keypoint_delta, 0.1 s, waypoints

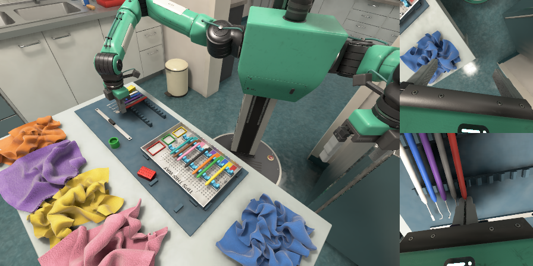R -302 567 651, 0 100 0, 73 0 -68, 2. L 362 347 269, 1 100 0, 100 -1 3, 110. Base. Camera 598, 4 73 68, 100 -5 0

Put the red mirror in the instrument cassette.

R501486500495500503502501497 L501500500 B500499500
